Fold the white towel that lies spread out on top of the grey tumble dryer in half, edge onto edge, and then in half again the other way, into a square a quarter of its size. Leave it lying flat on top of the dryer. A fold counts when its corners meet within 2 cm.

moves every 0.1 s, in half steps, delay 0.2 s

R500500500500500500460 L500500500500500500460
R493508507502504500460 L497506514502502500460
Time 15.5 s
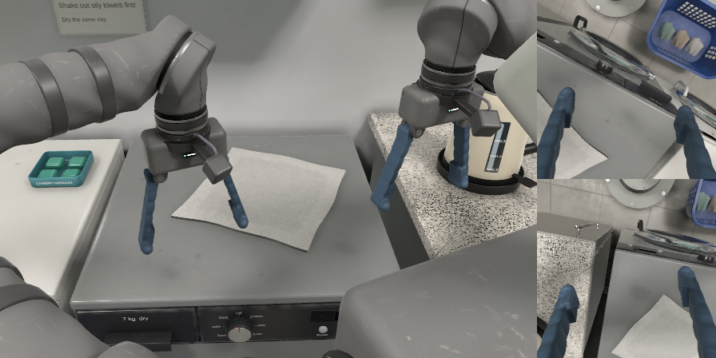C535 R556604389500600500407500462124e635562405 L474614379500600500407500462124e417549317

R479520518506512499460 L493514535508504501460
R461536536510522499500 L486526567514510503500
R446552549516532501460 L480536596523514506500
R435560560518538500460 L476544617527516508460
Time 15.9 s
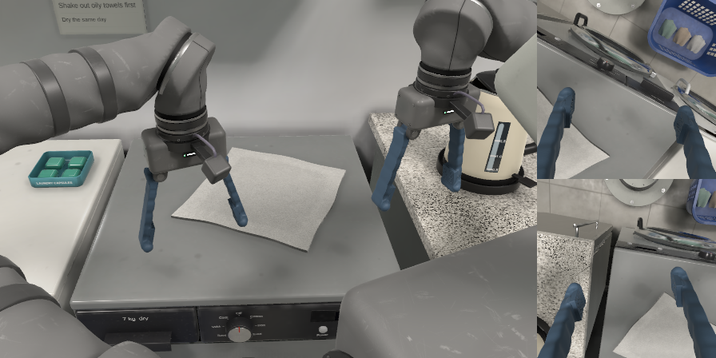C535 R555606391500600501406501465095e634562405 L473615382500600502407501463119e417549318

R429566564520542500460 L475548627531518507460
R426568567522544500460e427536514 L473548631531518507460
R426570567522544502460e425534513 L472548633533518507460
R426570567524544502500e423522511 L472548633533518507477
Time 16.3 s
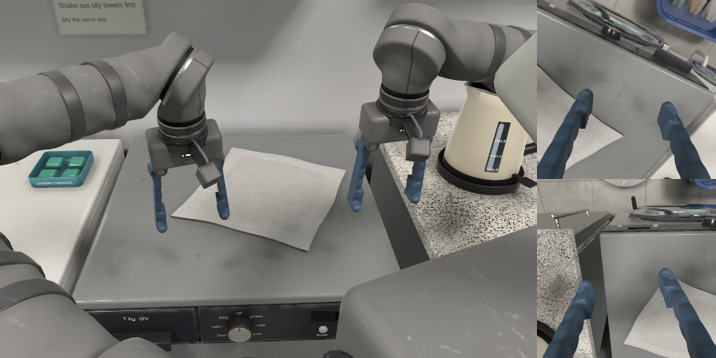C535 R545615400502599510401503486071e626565407 L470621399497599515404502472075e420553323

R428570567522544502500e422504507 L474548633533520507500
R428568567524542502500e418496505 L473548631533520507500
R428568569522542502500e414492502 L473548631533518507500
R430572566522540502500e411496498 L475554627533518507500
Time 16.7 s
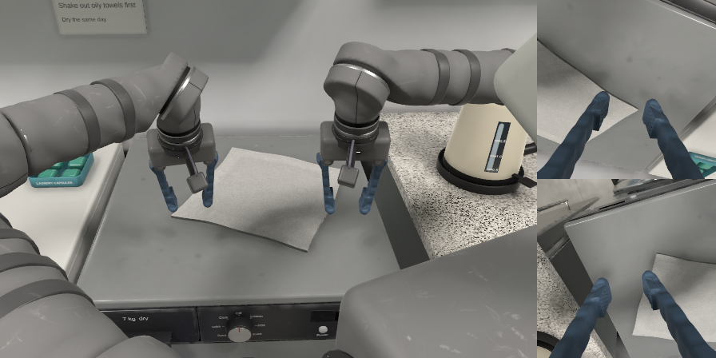C535 R533626410506598521401504510041e613569409 L465629420496595531402502482042e423560329

R429578564518536502500e409502494 L476562621529516506500
R439578558514528501500e419506493 L479568602522512504500
R448574549e435516492 L483566582
R461562536 L487558559
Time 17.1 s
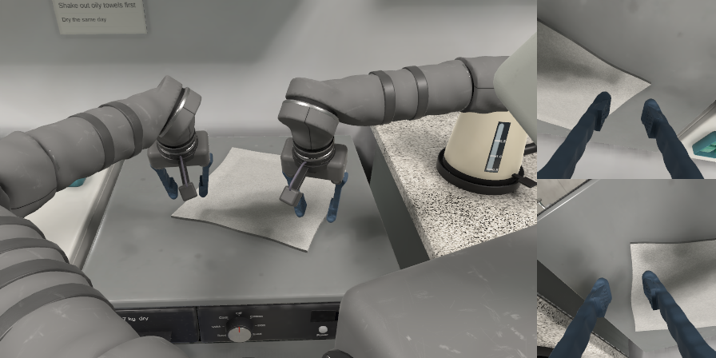C535 R522638421512595529405502532041e599568409 L462638440497589546400501492040e427569334

R470550525 L492548543
R481534516502500502500 L496534526
hold
hold
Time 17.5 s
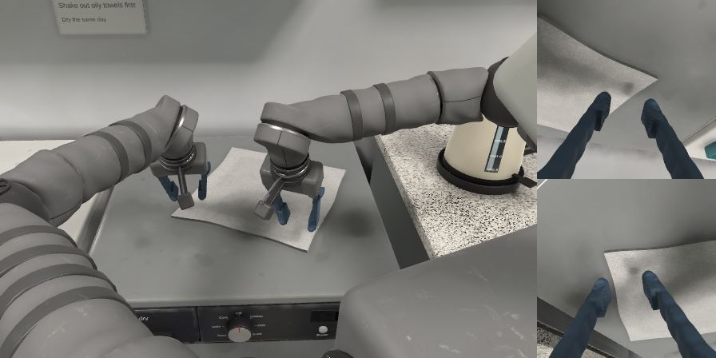C535 R515648427513594531407501537041e589571408 L459647449497587549400500494040e432576339

L498502502
hold
hold
R500506500 L500504500
R498522502 L500522500
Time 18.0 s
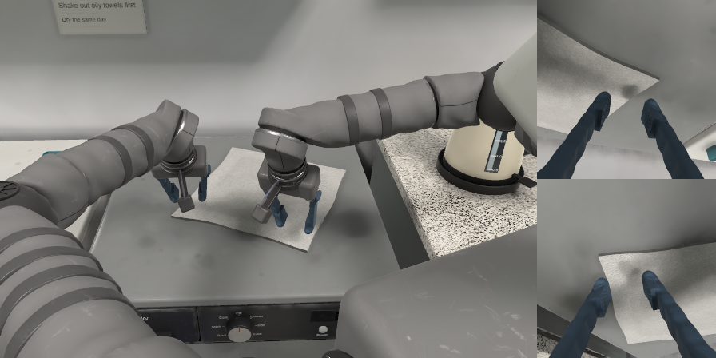C535 R515649427513594532407500537041e588573408 L459649451497587550400500493040e434578340

R498540504 L500538502
R498546504500498500500 L500546502
R498542502 L500542502
R498532500 L500536500
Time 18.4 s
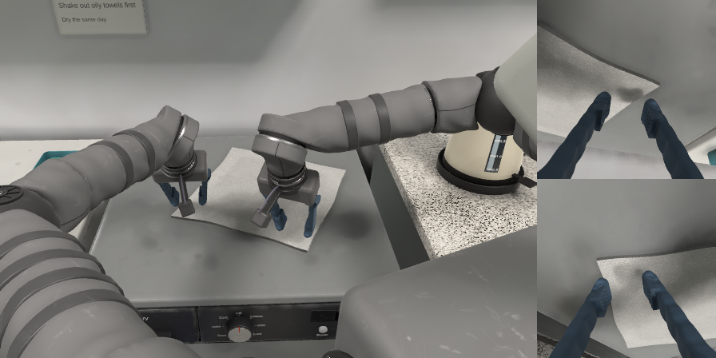C535 R514653428513594532407500537041e588574408 L459652451497587550400500494040e434580341

R498528498 L500528502
R500522498 L500524500
R500520498 L500522500
hold
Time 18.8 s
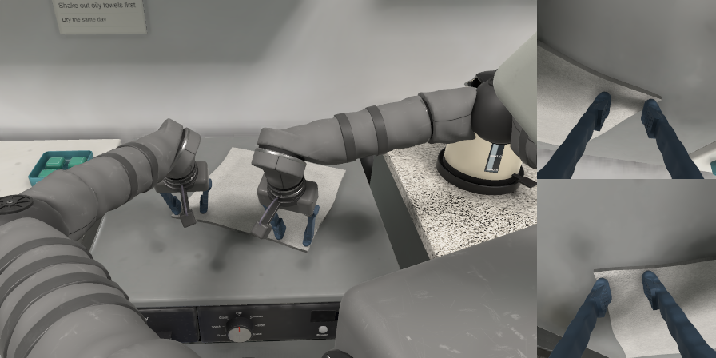C535 R514658428512594532407500536041e587578407 L459658451497587550400500494040e435583341

R500514500 L500518500
R500512500 L500516500
R500510500 L500514500
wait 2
R490512503500500500490 L510516499498498500490
R483512508500500500490 L520516500498498500490
R475514510500500500490 L528518502498500500490
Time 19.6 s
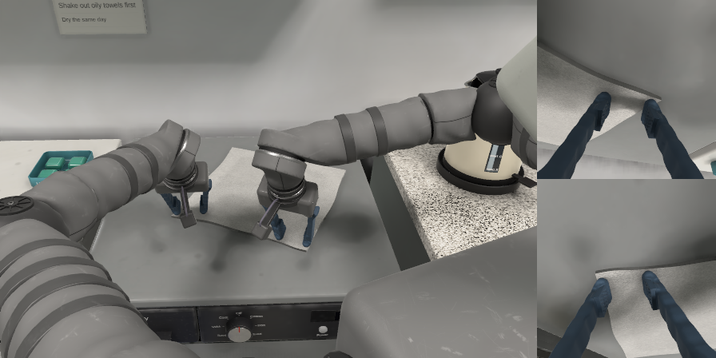C535 R514658428512594532407500536041e587578407 L459658451497586550400500494040e435583341

R477514510 L528518500
R483514508 L520518500500500500490
R492514503500500500490 L512518499500500500490
R496514500500500500490 L506516497498500500490
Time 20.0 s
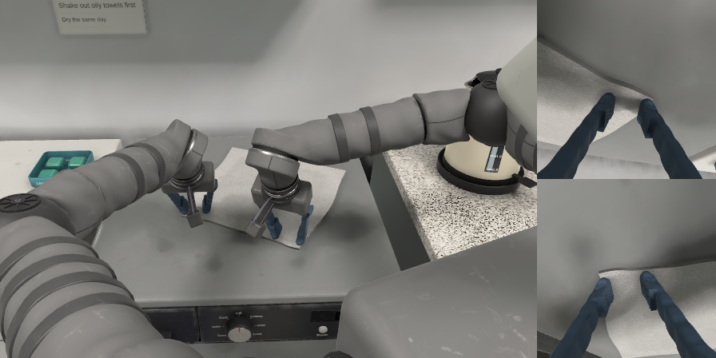C535 R511658429512594532407500536031e584578406 L462658452497586550400500493030e437583342

R498514500500500500490 L502516498498500500490
L500516498498500500493
L498514498498500500495
R500512500498500500490
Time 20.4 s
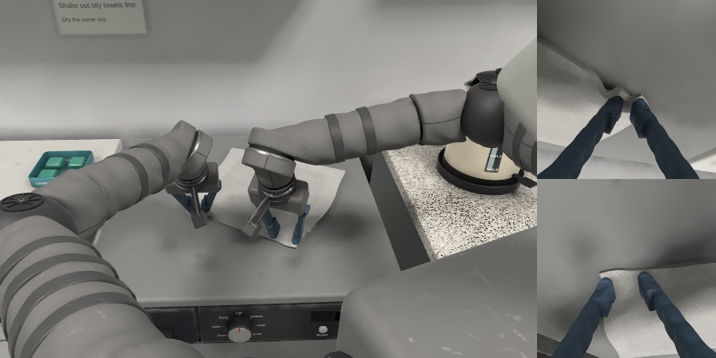C535 R510658429512594532407500536030e583578406 L464658452497586550400500493010e437583343

R500512500498500500490
R502510500498500500494
R502510500500500500494
R502510500500500498494
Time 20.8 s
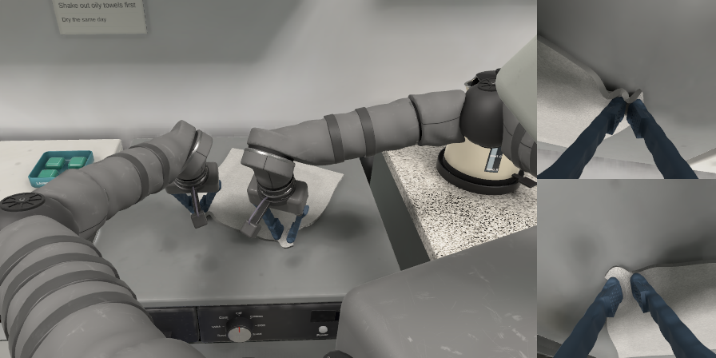C535 R510659429512594532407500536012e583579406 L464658452497586550400500494003e437583343

hold
hold
hold
hold
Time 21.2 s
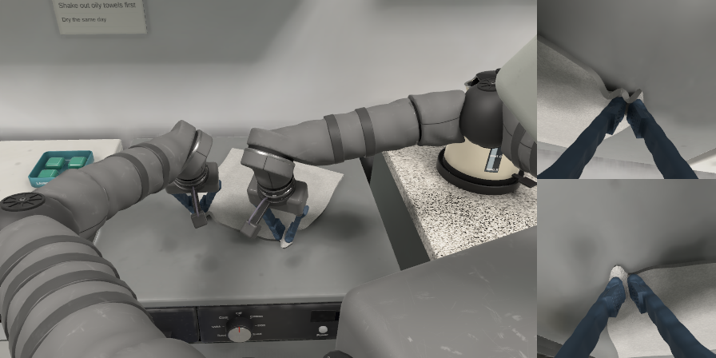C535 R510659429512594532407500536005e583579406 L464658452497586550400500494003e437583343

hold
R505496488498494500500 L500498478498494500500
R510478475498490500500 L502482454498488500500
R514454457496482500500 L503458423496482500500
R517432444496476500500 L506434403498478498500
R518420436494474501500 L508418391496474498500
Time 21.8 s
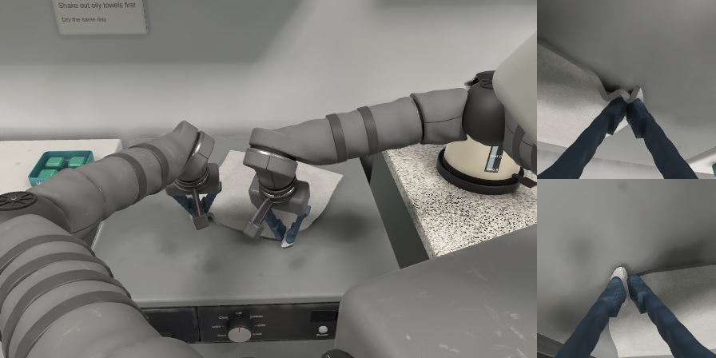C535 R510657427511594532406500533004e584578406 L464657448495587549400500490002e436582342

R520416432494472501500e539448509 L510416383496472498500
R522414432494472499500e537448507 L510414381494470499500
R520414432494472499500 L508414381494470499500
R520414432494472499500 L508414381494470499500
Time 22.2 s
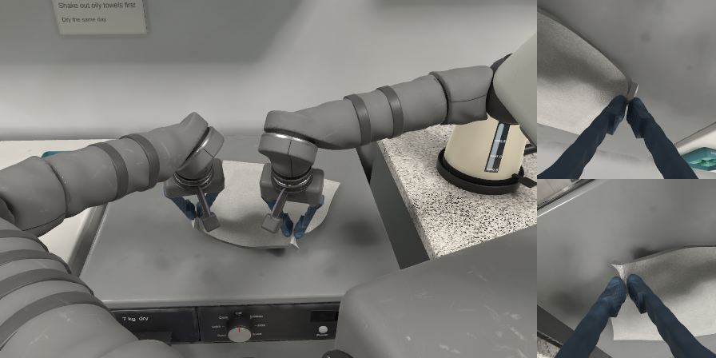C535 R513645417506595531402500519004e590570408 L465645431489587547403500477002e427573334

R520416432494472501500 L508414381494472499500
R520414432494472501500 L510414381494472499500e474440456
R520414432494472501500 L508412383494472499500e480440460
R518408436494474499500 L508408389494472499500e485438463
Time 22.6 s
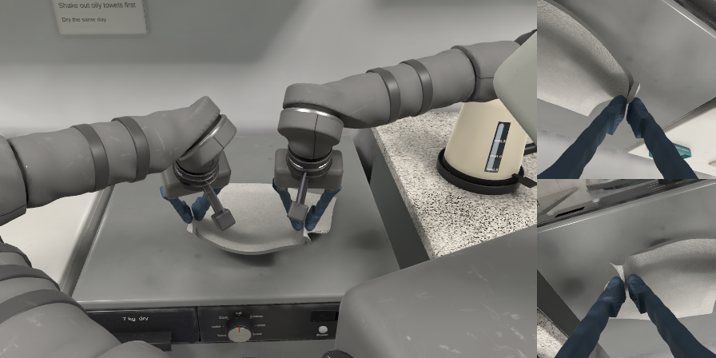C535 R517631407501596529400500504004e596562409 L467631413483588544408501462002e421563326

R517402442494476499500 L507400399494474499500e491432467
R514390453492480499500 L509388415492478499500
R509380461490486499500 L506378431492484497500
R507372469490488497500e508428481 L507370445492488497500
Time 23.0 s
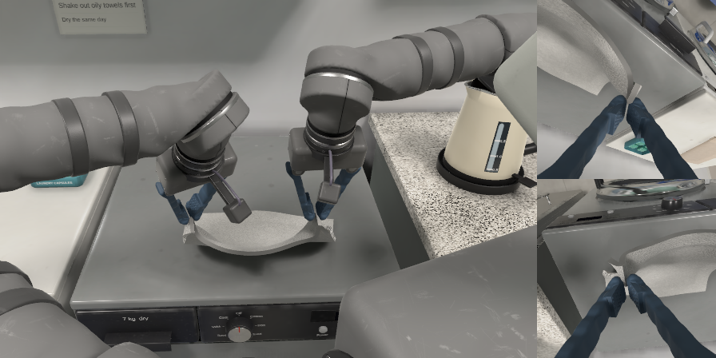C535 R520617397497596526401500489004e600553408 L468617396478589539414501449002e417554319

R504368474490490497500 L506366453492490495500
R502380482490490497500 L505378465492490495500
R501402494490492499500 L502400480492490497500
R496448518494494499500 L497446506496492498500
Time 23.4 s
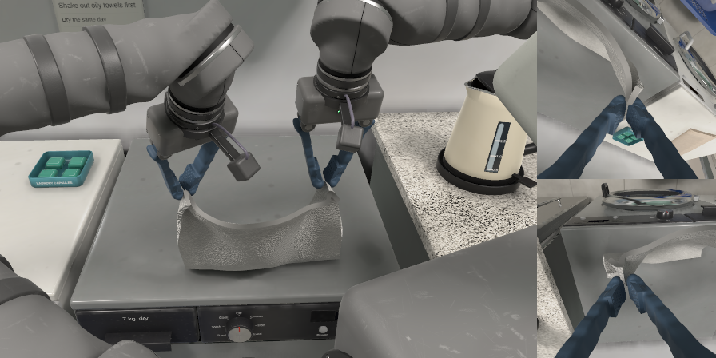C535 R521597392496598521402500483004e602541405 L469597387477591534418501443002e418542314

R492494543500496500500 L493494533500496502500
R486544567506498499500 L488542563502498504500
R481574586508498501500 L481574584505498506500
R481592598510500503500e498560520 L480590596509500507500
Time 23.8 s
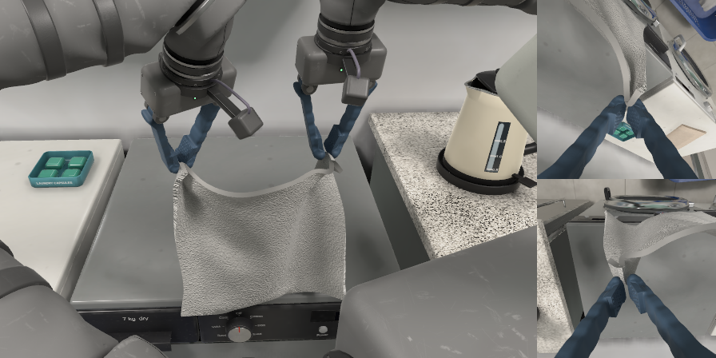C535 R520588395496598518402500479004e603535403 L469588388477592531420500440002e420535313

R479596606512500503500e498564520 L477596604511500507500
R477594608514500503500e496564518 L477592608513500509500
R476588613516500505500 L476590611513500509500
R474580617516500505500 L476580617515500509500e527562558
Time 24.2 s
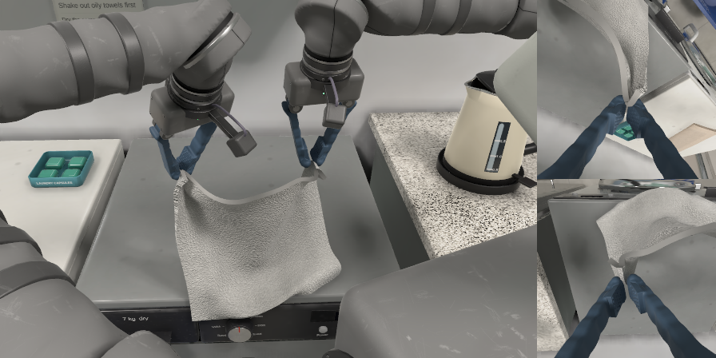C535 R517602410495597523402500479004e603543406 L466602403473590534420499439002e422541322

R475570623516500505500 L474570621515502509500e531562557
R473556629516500505500 L471558629515502509500
R472548633516500505500 L472548633513502509500
R472540637516500505500 L470542637513500509500
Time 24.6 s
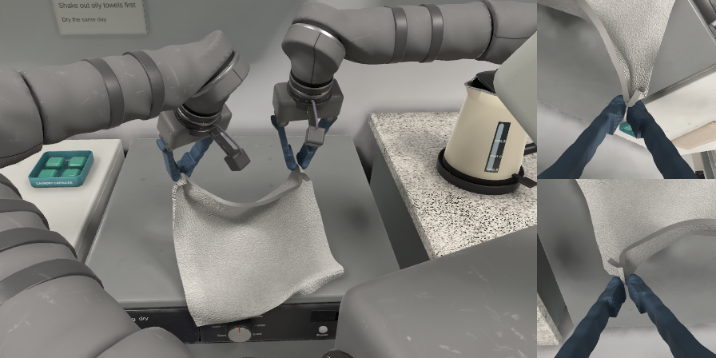C535 R513615428494595530402500479004e601551408 L462615421469586540421500439002e427551331

R472538639516498503500 L470538639515500509500
R470538639516498503500 L470538639515500509500
R472538637516500505500e452548498 L472538635515502509500
R474546621514500505500 L474546621513502509500
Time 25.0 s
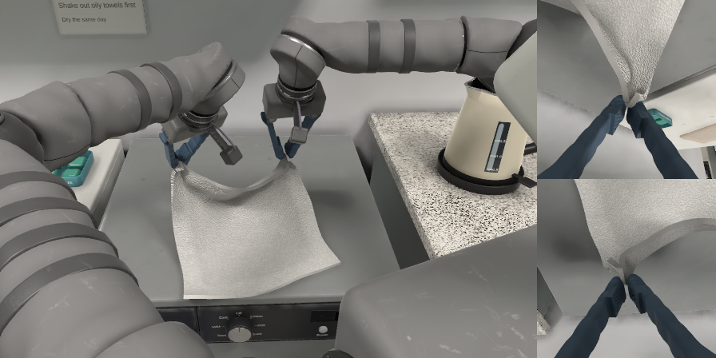C535 R508622450492592537402500479004e596557408 L457622443465582545421500439002e435558341

R479558600 L479558600
R486576566504500502500 L486576566502500502500
R493588533496498498500 L495588533496500496500
R504590498488496497500 L505590492489498489500
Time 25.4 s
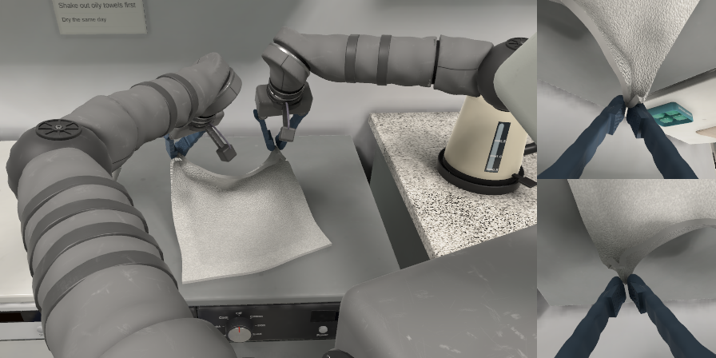C535 R504629468491590543402500479004e588565408 L453629461462579549420499440002e447566351

R513580471482494496500 L519582460482494483500e496540496
R525560444475490494500 L530560427476490478500
R534538427473486492500 L540540404472486474500
R541522416471482492500 L546524388467484471500
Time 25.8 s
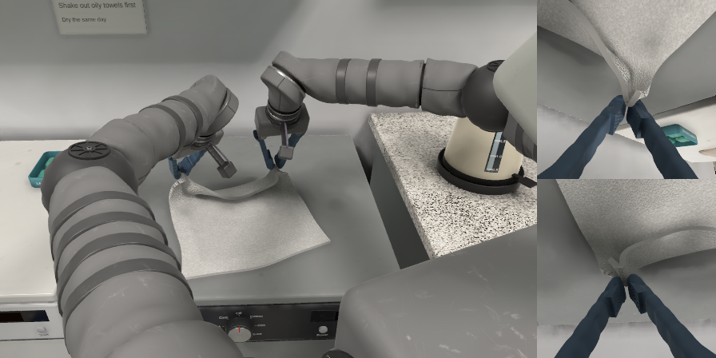C535 R505643468492593536403501477004e584572407 L454643460466584543421500438002e452574354

R542514412469482491500 L550514381465482469500
R539510418471484492500e541498506 L546510389467484471500
R534508429475486492500e531500505 L540506404472486474500
R527504445481490494500e524502504 L532504425478488480500
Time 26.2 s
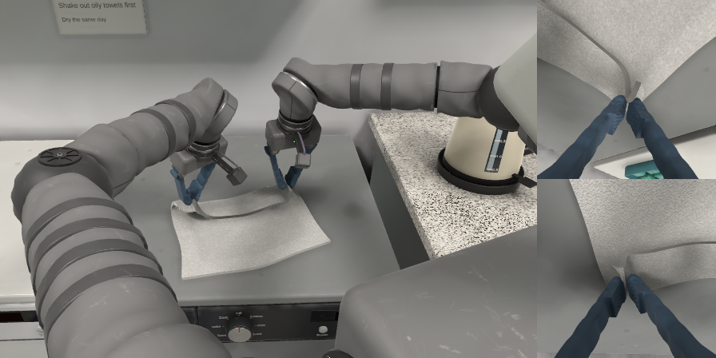C535 R511647456494597521405501469004e590573408 L461647443477594526427501432002e446574350

R521502460486492495500 L523502446483492485500
R512502477 L513502467
hold
hold
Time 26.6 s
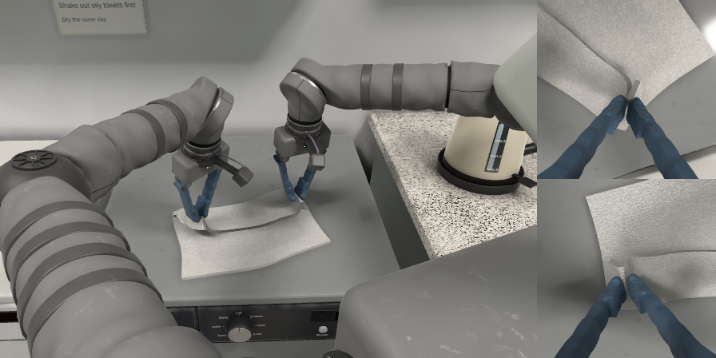C535 R515648447496599511407500463004e595573409 L466648432486598514431501427002e441573347

hold
hold
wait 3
R504498474506502501500 L506500481504502504500
R508498449512504505500 L511498461509504509500
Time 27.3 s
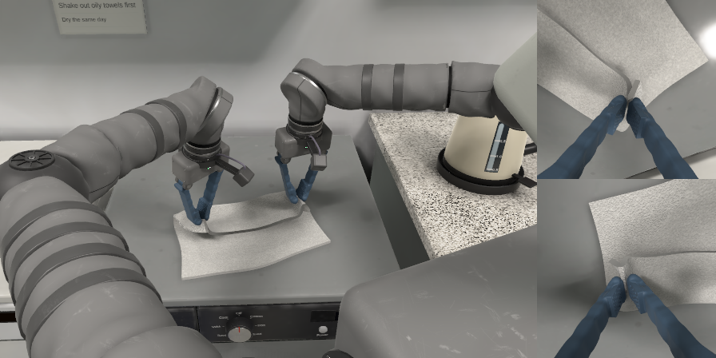C535 R516648446496599510407500463004e595573409 L466648430487598512432500427002e441573347

R511498425517508507500 L515498442513508513500e452498462
R513498421517508507500 L516496436513508513500
R512498431514508505500 L513500447511508511500
R510498449510506505500 L510500459509506509500
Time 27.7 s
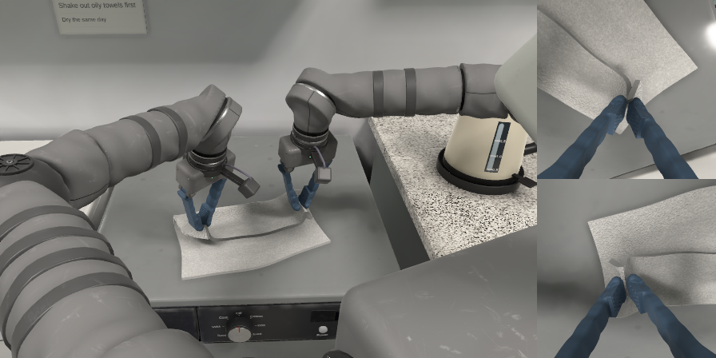C535 R517648439494598517406500465004e600573409 L468648425483597517430500429002e437572344

R505500469 L506500477
R503500486502502502500
hold
R500500498
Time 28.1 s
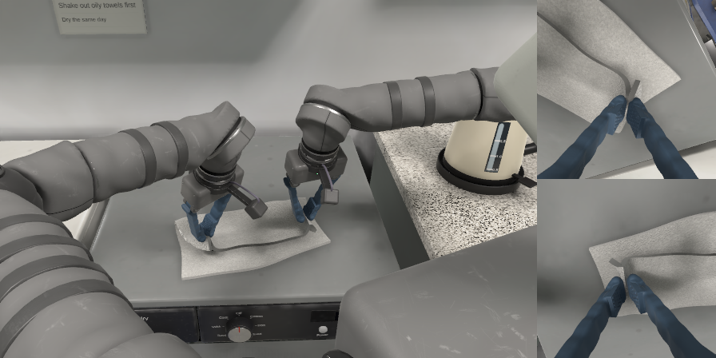C535 R518648431492597523405500468004e606572410 L470648418479595523427500431002e432572339

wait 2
R500500500500500500540
R500500500500500500540
R500500500500500500540
R500500500500500500540
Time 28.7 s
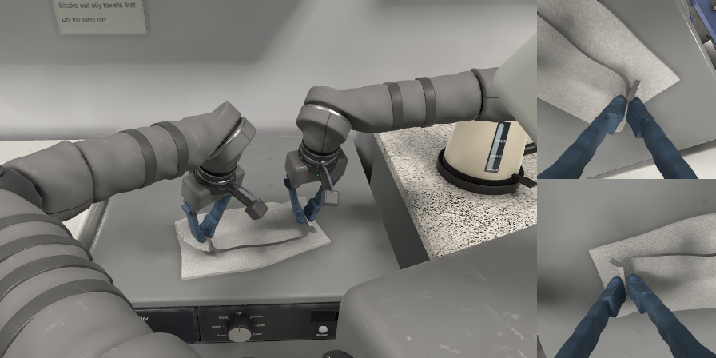C535 R518648430492597523405500468004e606572409 L470648418479595523427500431002e432572339

R500500500500500500540
R500500500500500500535
hold
hold
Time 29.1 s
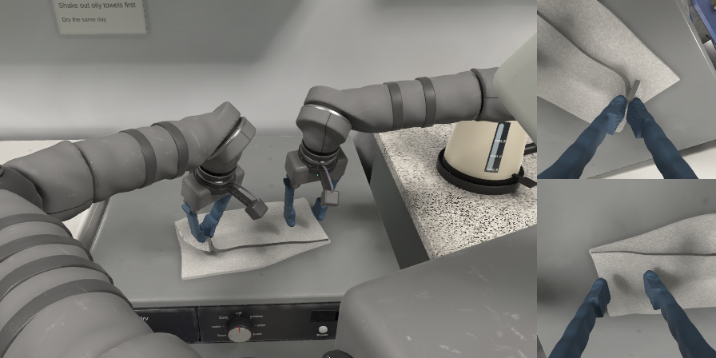C535 R518648430492597523405500468044e606572409 L470648418479595523427500431002e432572339

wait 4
R500498500
R500490500 L496500496
R500482500 L488500495
R500466500 L479500492
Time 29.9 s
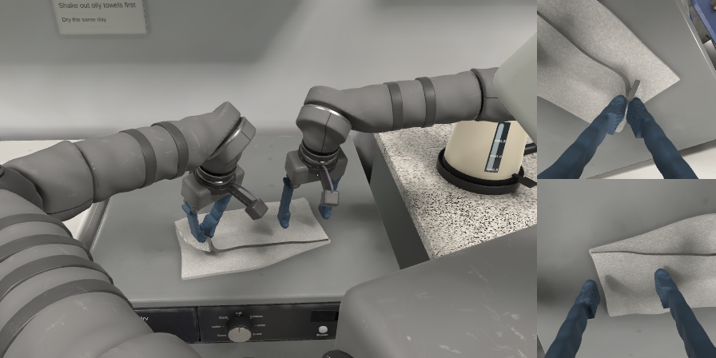C535 R518648430492597523405500468071e606572409 L470648418479595523427500431002e432572339

R500450500 L473500492
R500450500 L477500492
R500466500
R500484500
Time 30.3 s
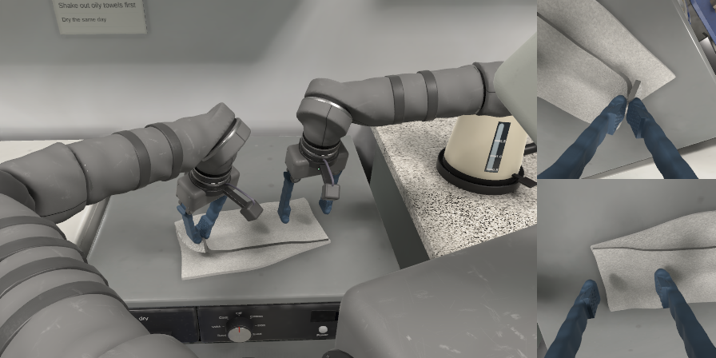C535 R518643430492597523405500468071e606570410 L467648417479595523427500431002e430572338

hold
hold
hold
L500500500500500500540
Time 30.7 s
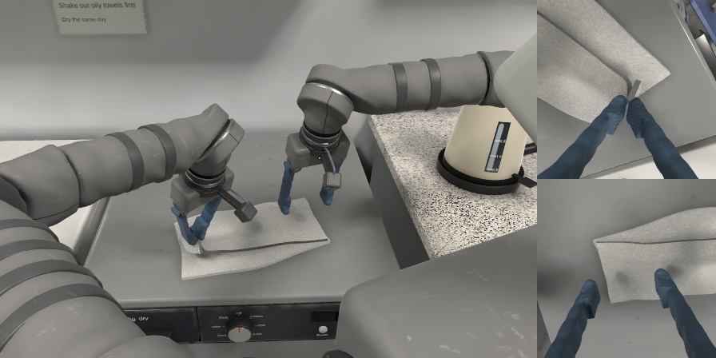C535 R519639430492597523405500468071e607567410 L466648417479595523427500431002e429572337

L500500500500500500540
L500500500500500500540
L500500500500500500540
L500500500500500500539
hold
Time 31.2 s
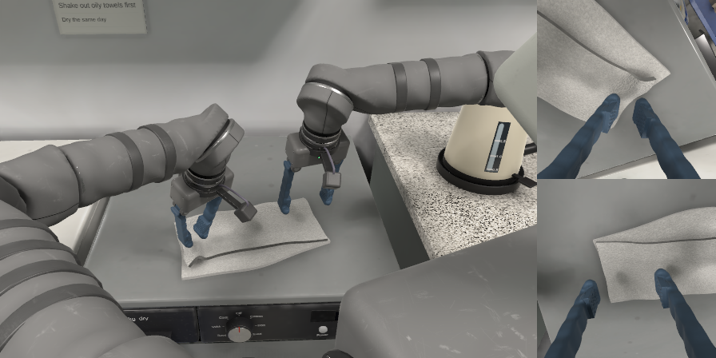C535 R518639430492597523405500468071e606567410 L466648417479595523427500431031e429572337

hold
hold
hold
L500498500
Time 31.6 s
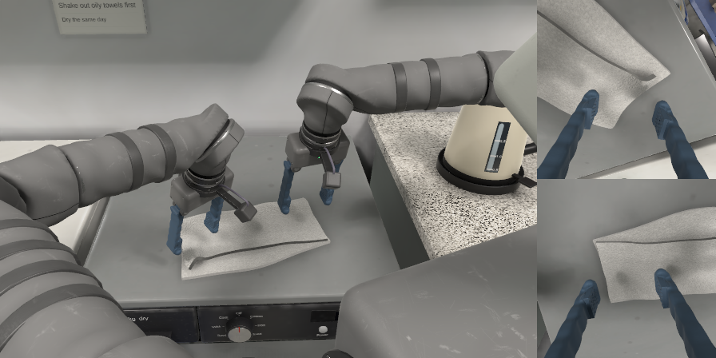C535 R518639430492597523405500468071e606567410 L466648417479595523427500431070e429572337

L500494500
L500484500
L500474500
L500458500
L500448500
